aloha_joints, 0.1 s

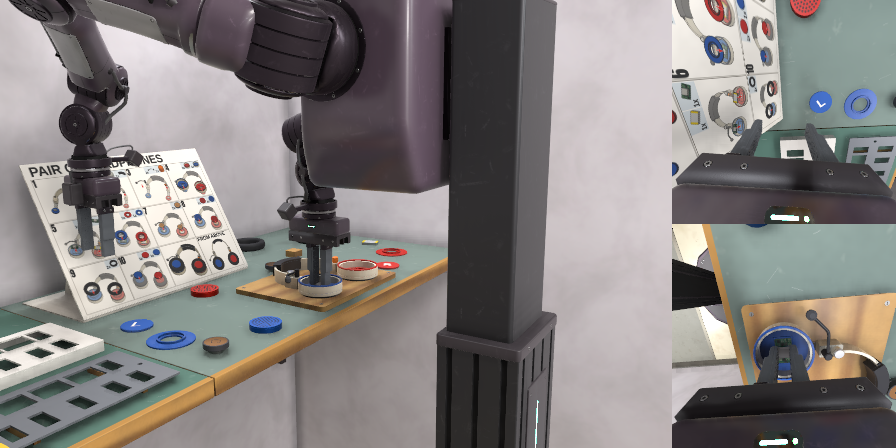R joints 89 40 -117 131 -69 -19 -93, 290 -138 37, 0 0 -100, 100 1 0, 15. L joints 111 24 -127 86 -63 21 -128, 546 159 130, 0 0 -100, -99 14 0, 61. Torso joints 785. Base. Camera -394 803 375, 55 -81 -20, -83 -56 -1
[1.939, 0.425, -2.224, 1.499, -1.094, 0.366, -2.228, 0.56, 1.548, 0.706, -2.039, 2.284, -1.201, -0.326, -1.628, 0.13, 0.785, 0.000, 0.000, 0.000]

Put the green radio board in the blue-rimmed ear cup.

[1.941, 0.427, -2.223, 1.502, -1.095, 0.365, -2.227, 0.56, 1.545, 0.705, -2.042, 2.281, -1.200, -0.330, -1.630, 0.27, 0.785, 0.000, 0.000, 0.000]
